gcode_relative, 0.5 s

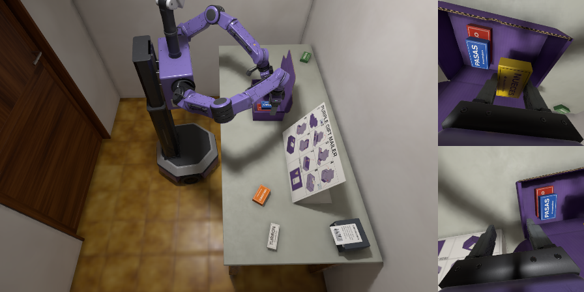R 524 -300 157, 0 0 -100, 17 99 0, 66. L 564 -91 127, 33 -6 -94, 17 99 0, 53. Base. Camera 113 -1143 1193, 7 53 -85, 99 -16 -1

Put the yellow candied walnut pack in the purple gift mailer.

T2 G91 G1 X-1.3 Y-0.7 Z-41.9 A0.0 B0.0 C0.0 S45.4
